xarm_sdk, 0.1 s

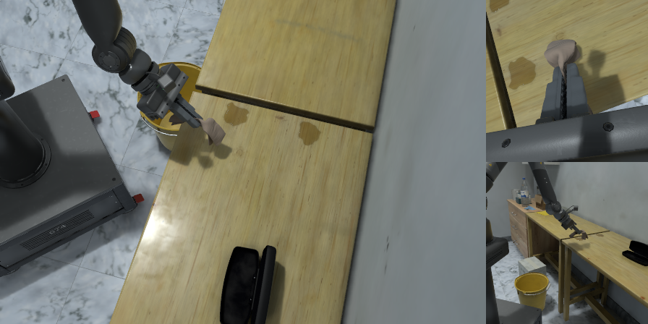R 451 -402 781, 41 -60 -69, -82 -57 0, 3. Camera 271 -885 1700, 22 34 -91, 86 -50 2
arm.set_servo_cartesian([451.4, -402.2, 781.1, 179.7, -46.3, -55.0])
arm.set_gripper_position(27)

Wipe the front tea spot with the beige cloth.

arm.set_servo_cartesian([471.4, -363.2, 778.1, 179.6, -45.8, -54.9])
arm.set_gripper_position(1)
